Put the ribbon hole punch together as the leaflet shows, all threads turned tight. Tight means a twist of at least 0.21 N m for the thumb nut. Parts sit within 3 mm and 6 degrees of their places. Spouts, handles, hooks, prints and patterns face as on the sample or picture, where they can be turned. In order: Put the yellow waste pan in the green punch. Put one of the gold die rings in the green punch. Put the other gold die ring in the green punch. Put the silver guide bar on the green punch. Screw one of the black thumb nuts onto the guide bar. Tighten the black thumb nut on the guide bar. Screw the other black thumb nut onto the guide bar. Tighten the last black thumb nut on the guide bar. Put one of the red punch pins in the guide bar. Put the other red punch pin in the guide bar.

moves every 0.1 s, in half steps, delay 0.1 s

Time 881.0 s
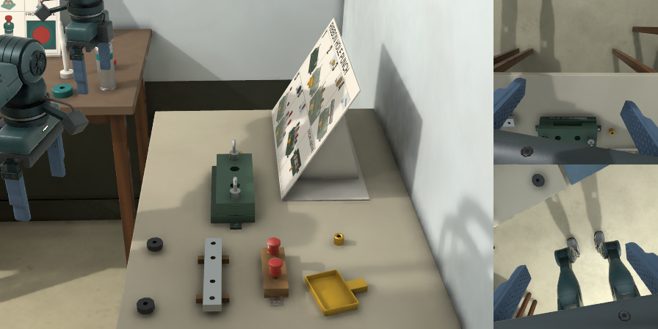C531 R422645474500600500481500402110e393604407 L422646582501600500520499598110e359598622

hold
B501501500
B504504502
B508508504
B512512506
B515517507
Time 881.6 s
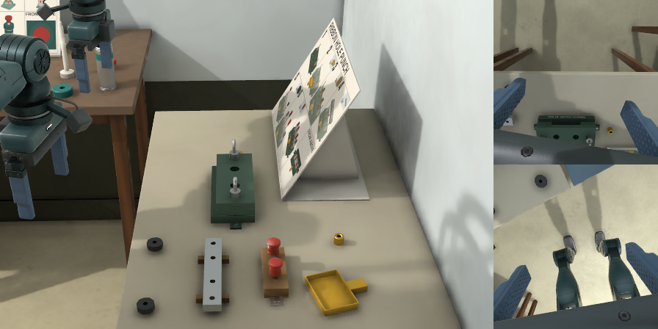C531 R424644475500600500481500402110e395604409 L424645584501600501519499598110e360598624

B518520508
B521523510
B525527512
B527530513
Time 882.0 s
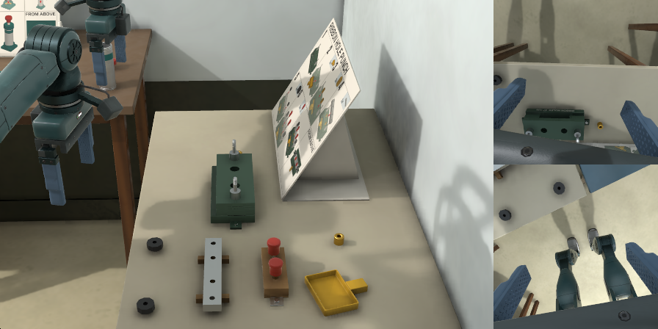C531 R434645485500600500484500401110e407604417 L431646594501600501517499599110e366598631

B529532514
B531534515
B533535516
B534536516
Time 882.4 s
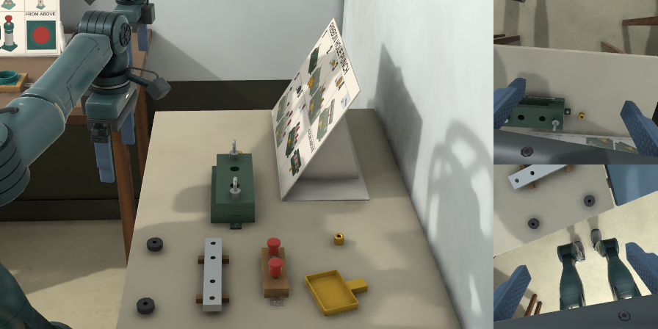C531 R452645504500600500489500401110e430604437 L443645612501600501512499599110e378598648

B535538516
B535539516
B535538517
B534537517
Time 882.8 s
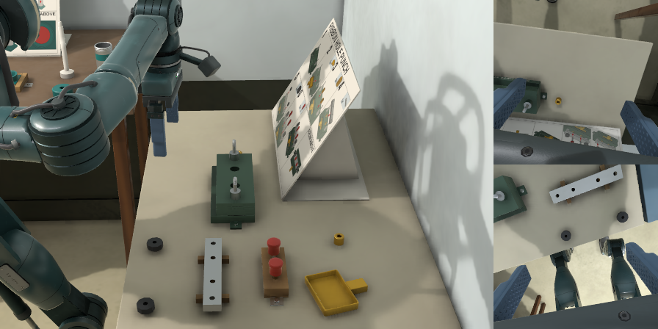C531 R470645524500600500494500400110e451604457 L455646632501600501507499600110e388598665

B533536516
B532535515
B531534515
B529532514
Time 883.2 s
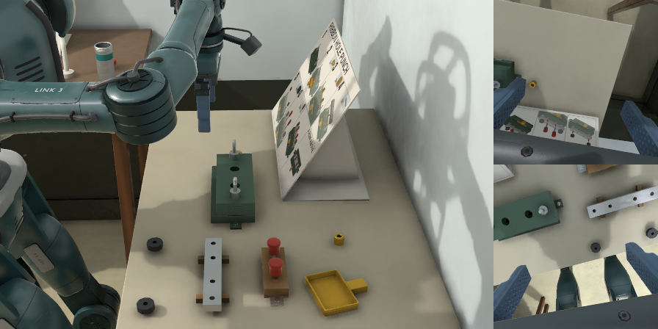C531 R485645544500600500499500400110e470604476 L466646651501600501502499600110e397598681

B526529513
B524525511
B521522510
B517519508
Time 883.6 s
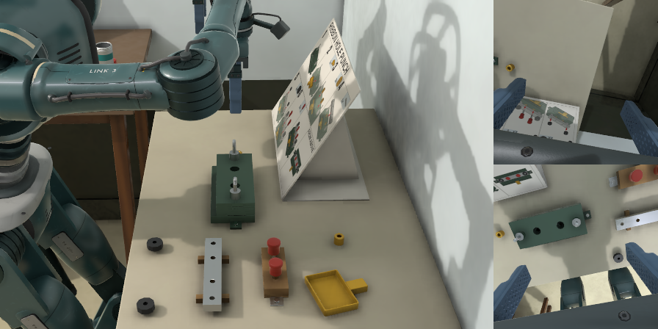C531 R496645559500600500502500400110e481604487 L472646665501600500498500600110e402598690

B514515506
B511511505
B507507504
hold
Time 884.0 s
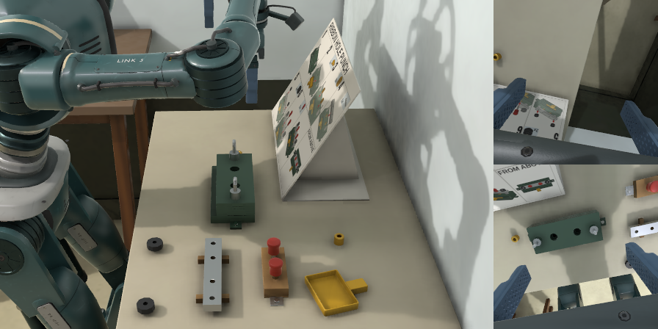C531 R502645569500600500504500400110e489604497 L477646674501600501496499600110e406598698

hold
hold
hold
hold
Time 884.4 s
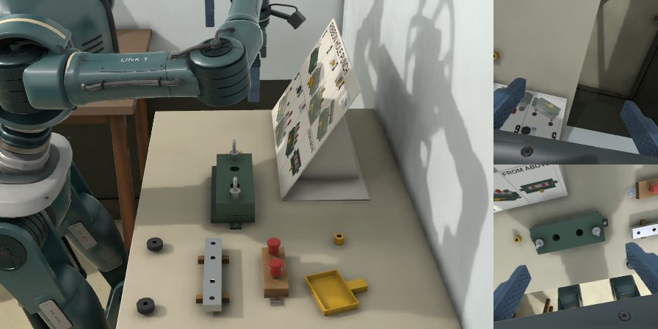C531 R502645569500600500505500400110e489604497 L477646674501600501496499600110e406598698

hold
hold
hold
L500502500
L502506499498502501500
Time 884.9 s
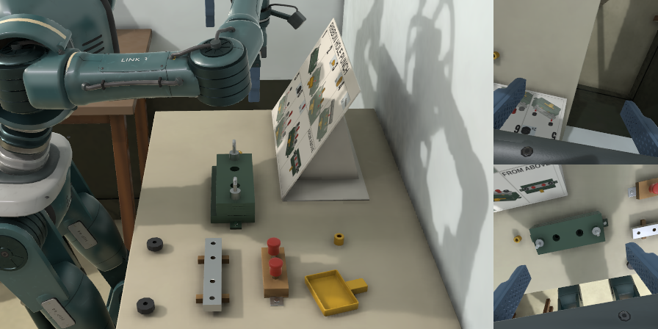C531 R502645569500600500505500400110e489604497 L477646675501600501496499600110e406598698

L502512496497504500500e500514503
L502520493494506499500e500518503
L504526489494508499500e502520503
L508532487492510499500e510528503
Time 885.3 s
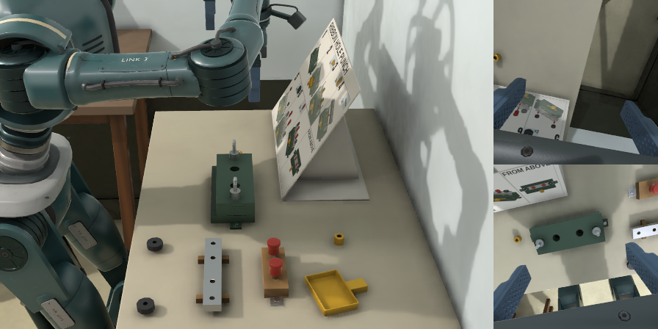C531 R502645569500600500505500400110e489604497 L477649674501600498500502600110e406602699

L510540480490512500500e512534503
L512544473490516500500e515538504
L514548465492520499500
L516548458490524497500e526542501
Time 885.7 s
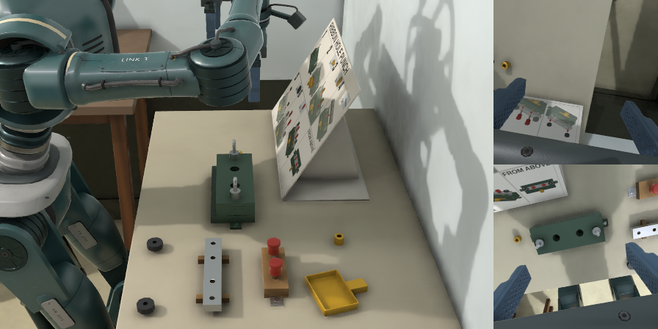C531 R502645569500600500505500400110e489604497 L479657670500600491508509599110e409608699

L520548450490526497500e532542499
Re498500501 L522546443490530497500e539532496
L523544438492534496500e545528494
L521542434495536496500e548526491
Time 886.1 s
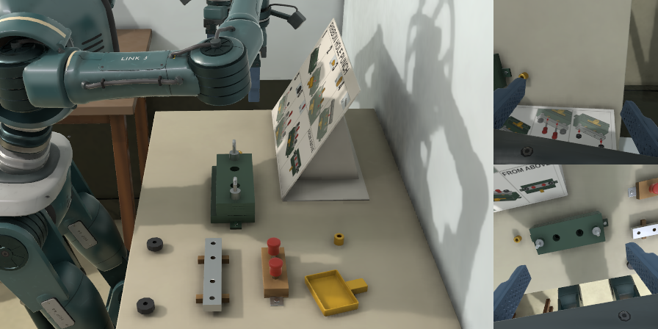C531 R502645569500600500505500400110e489604497 L484668657500599484531516594110e418618698

L518540431498538497500e558522487
L519534433501540494500e555514486
L517530437502540493500e555508484
L514528442504540495500e557496482
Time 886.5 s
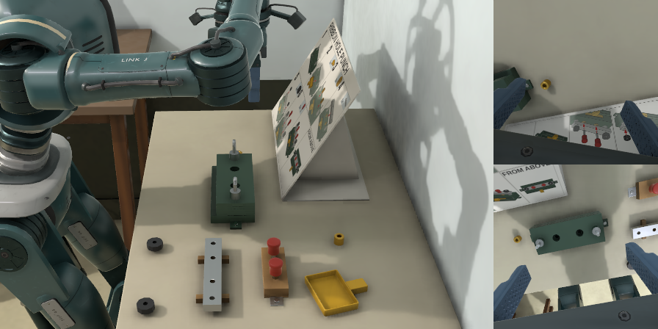C531 R503644569500600500505500400110e489604497 L489677642498599483558515580110e431622695

L513524450506538495500e557492479
L512518459508536494500e550488480
L508516467509534496500e547484480
L507514472509532496500e543482480
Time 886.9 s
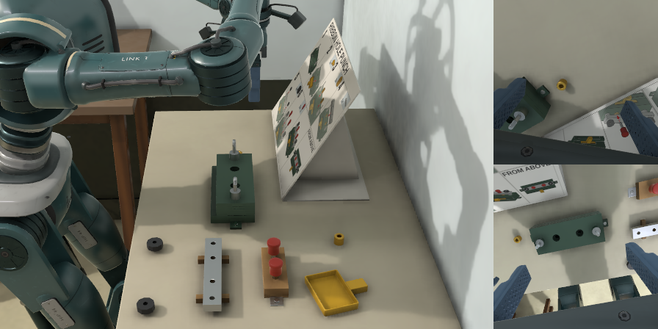C531 R503644569500600500505500400110e489604497 L492682632498599489579508560110e443619691

L508512481511528494500e535478484
L506510488509524496500e528476487
L504506492508518497500e522480489
L504504495509514498500e517486492
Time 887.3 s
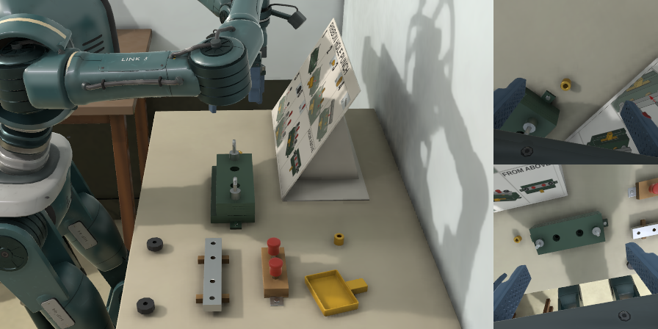C531 R502645569500600500505500400110e489604497 L493684628499600497590502543110e449615688

L503504498506510498500
L502502499503506500500
hold
L500500500500500500500
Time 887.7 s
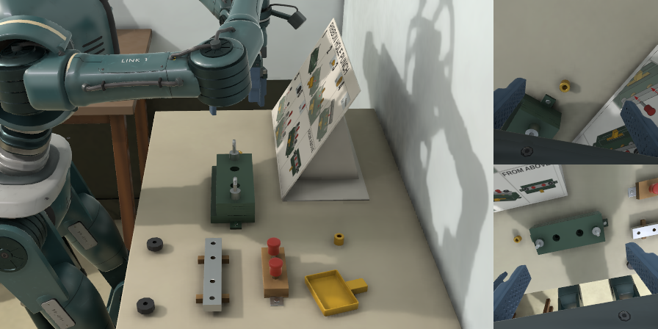C531 R502645569500600500505500400110e489604497 L494685627500600501593500537110e451614686

hold
hold
R504504495500506500460
R509510488500514500460
R516516478500526500460
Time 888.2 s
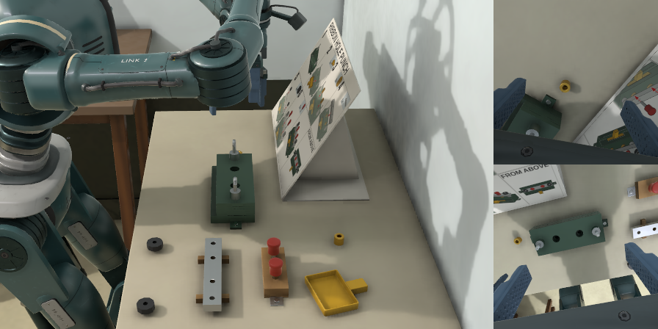C531 R503645568500600500501500400104e489604497 L494685628500600501593500538110e451614686

R522524469500538500460
R529534458500550500460
R536540451500558500464
R539542446500564500500
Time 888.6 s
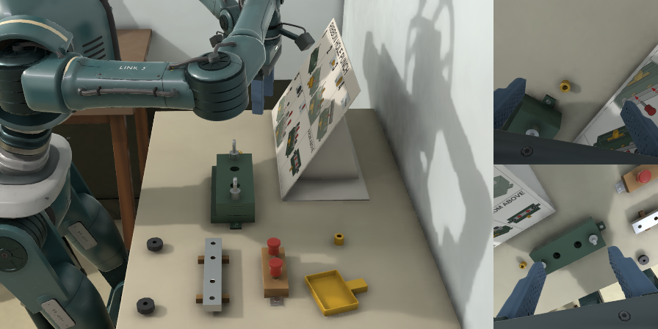C531 R509652559500600500464499407063e488608489 L494685628500600501593500538110e451614686

R539542446500566500500
R538542447500564500500
R540544447500564500500
R540544447500566500500
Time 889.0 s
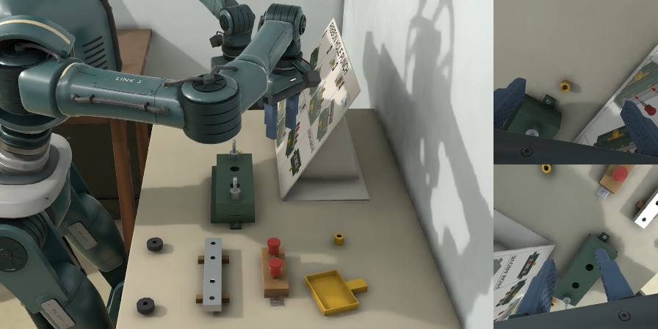C531 R518662547499600500424499435045e486613481 L494685628500600501593500538110e451614686

R539544446500566500500
R539544446500564500500
R539544446500564500500
R538544447500564500500
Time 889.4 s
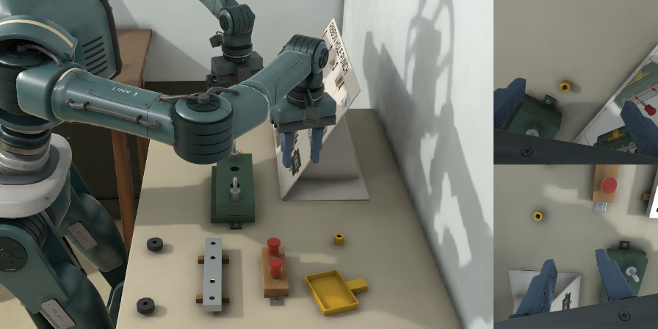C531 R527672535499600500402499480045e483618475 L494685628500600501593500538110e451614686

R538544447499566498500
R539544446499566498500
R539546446500564500500
R540546447500564500500
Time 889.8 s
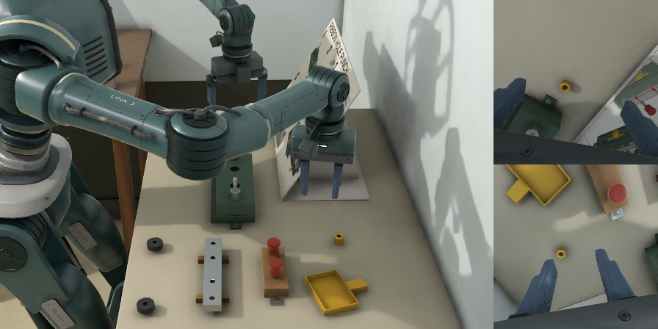C531 R535682523499600500405499530045e481622472 L494685628500600501593500538110e451614686

R539546448500564500500
R538546447499564498500
R538548447499564498500
R539550448499562498500
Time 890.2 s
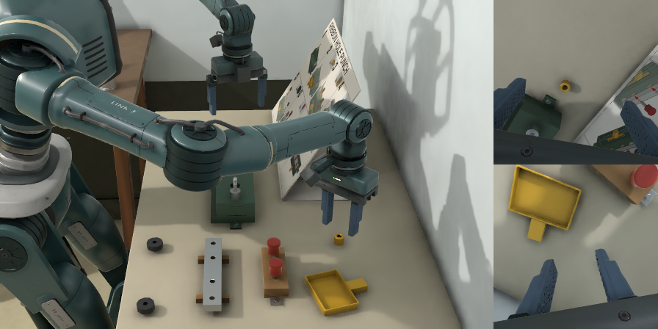C531 R543693511499600500431499572045e481627473 L494685628500600501593500538110e451614686

R537550452500558500500
R532544459502550499500
R523538468500540497500
R516528478499526498500
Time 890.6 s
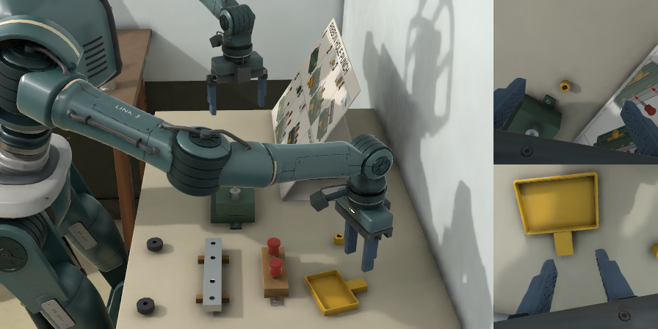C531 R550702503499600501460499592045e482630477 L494685628500600501593500538110e451614686

R509520488500514500500
R504510495
hold
hold
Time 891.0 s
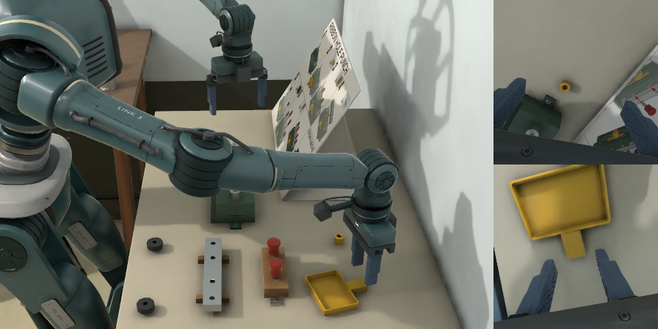C531 R551705500499600501469499595045e482633479 L494685628500600501593500538110e451614686

R497510500
R494520499497500500500
R493526498
R494528499
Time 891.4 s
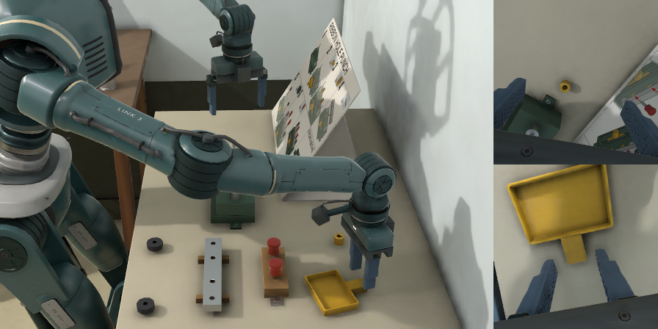C531 R550709500499600499469500595045e482634479 L494685628500600501593500538110e451614686

R497526500
R500522500500500500473
hold
hold
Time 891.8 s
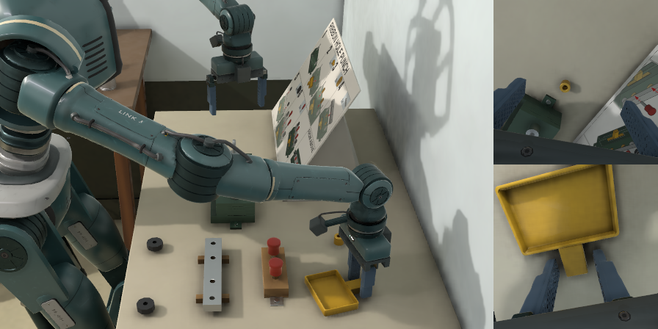C531 R550714500499600499469501595031e482636481 L494685628500600501593500538110e451614686

R500500500
hold
hold
R500498500500500500493
R500488500500500500504
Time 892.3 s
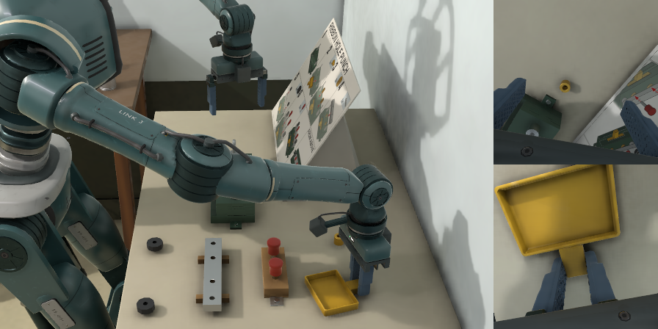C531 R550714500499600499469500595023e481636481 L494685628500600501593500538110e451614686

R498472501500498500500
R492450506500494500500
R482432513500486500500
R466422525501472502500
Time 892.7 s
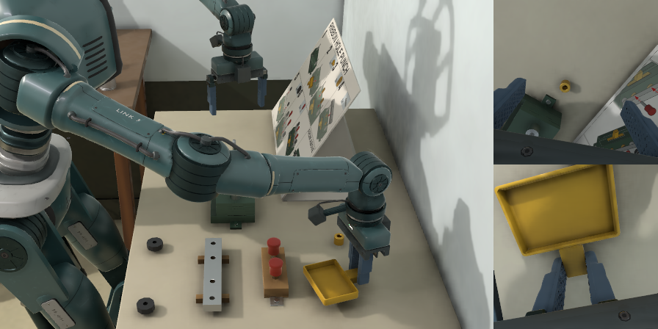C531 R549705501500600499466501594023e481633477 L494685628500600501593500538110e451614686

R453422538501458502500
R442430546501450502500
R436442551500444503500
R432454556500442503500
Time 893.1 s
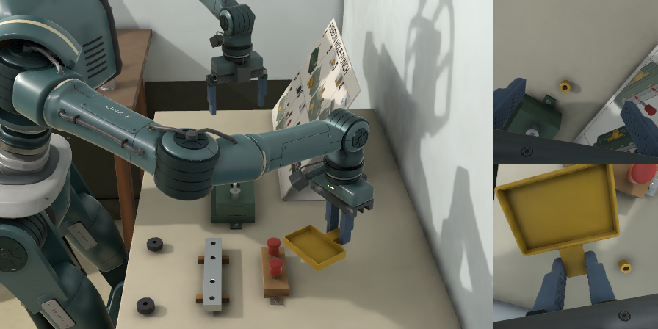C531 R536688511500600499433501574023e477625466 L494685628500600501593500538110e451614686

R431464557501440502500
R429470556501438502500e494484489
R429474556500438500500e500484497
R429480559500438500500e504486502
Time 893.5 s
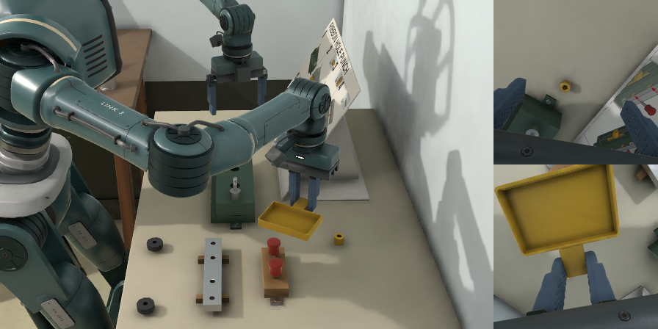C531 R521680523500600499407501536023e476621464 L494685627500600501593500538110e451614686

R429484559500438503500e507496510
R429486559500438503500e510500517
R428492557501438502500e512500519
R428496557501438502500e514502522
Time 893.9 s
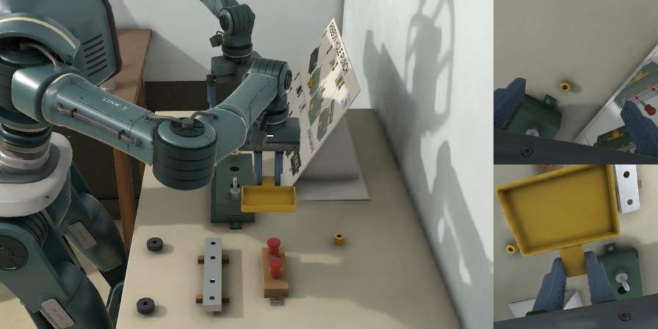C531 R505678536500600499401500489023e478621467 L494685628500600501593500538110e451613686

R429498559500438500500e518500531
R429502559500438500500
R428506557500438500500
R429510556501438502500
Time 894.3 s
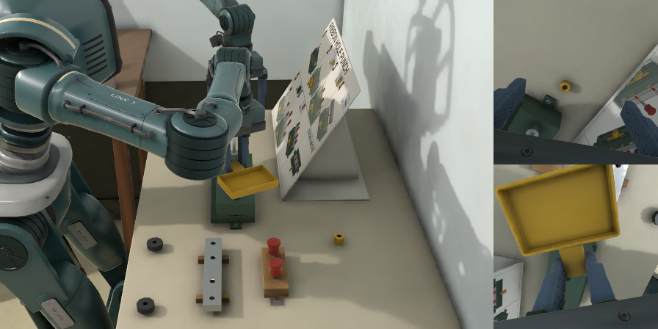C531 R492678547500600500414500449023e481621472 L494685628500600501593500538110e451613686

R429514556501438502500
R429520556500438500500
R429524556500440500500
R431532555500440500500
